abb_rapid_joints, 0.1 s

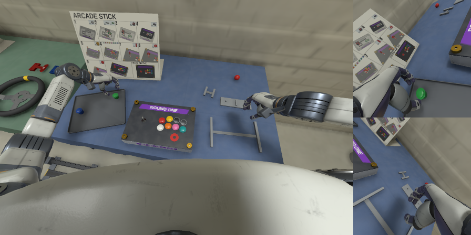R joints 6 102 -36 138 37 -38 65, 384 -337 162, 0 0 -100, 99 15 0, 32, tips 15 23 124, 24 70 125, 6 71 125, -10 40 66, -21 39 59. L joints 34 42 -26 73 70 -64 -39, 619 341 68, 0 0 -100, -75 66 0, 46, tips 15 -16 125, 23 -77 126, 7 -77 125, -10 -40 66, -21 -39 60. Torso joints 695. Base. Head -3 62. Camera 114 -3 648, 47 -2 -88, -5 -100 0
T_ROB_R: MoveAbsJ [5.8,101.7,-35.9,138.0,36.8,-37.5,64.7], vmax, fine, tool0;
T_ROB_R: g_MoveTo 32.3;
T_ROB_R: Set_thumb [14.8,23.1,124.2];
T_ROB_R: Set_index [24.0,70.1,124.9];
T_ROB_R: Set_middle [6.1,70.8,125.3];
T_ROB_R: Set_ring [-9.9,40.1,65.8];
T_ROB_R: Set_little [-21.4,38.7,59.2];
T_ROB_L: MoveAbsJ [34.1,41.7,-25.6,73.2,70.3,-64.4,-39.1], vmax, fine, tool0;
T_ROB_L: g_MoveTo 45.8;
T_ROB_L: Set_thumb [15.3,-16.3,124.6];
T_ROB_L: Set_index [23.3,-77.3,125.7];
T_ROB_L: Set_middle [6.7,-77.0,125.1];
T_ROB_L: Set_ring [-10.1,-40.0,66.3];
T_ROB_L: Set_little [-21.0,-39.4,59.8];
Set_torso [695.4];
Set_base [0.0,0.0,0.0];
Set_head [-2.9,61.9];

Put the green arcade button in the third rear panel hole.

T_ROB_R: g_MoveTo 32.1;
T_ROB_R: Set_thumb [14.9,23.1,124.2];
T_ROB_R: Set_index [23.9,70.2,124.9];
T_ROB_R: Set_middle [6.1,70.4,124.6];
T_ROB_R: Set_ring [-10.0,40.1,65.9];
T_ROB_R: Set_little [-21.1,38.7,59.3];
T_ROB_L: MoveAbsJ [33.7,41.6,-25.6,73.0,70.3,-64.0,-39.4], vmax, fine, tool0;
T_ROB_L: g_MoveTo 46.1;
T_ROB_L: Set_thumb [15.5,-16.2,124.6];
T_ROB_L: Set_index [23.3,-77.4,125.7];
T_ROB_L: Set_middle [6.6,-77.1,125.0];
T_ROB_L: Set_ring [-10.1,-39.9,66.2];
T_ROB_L: Set_little [-20.7,-39.4,60.0];
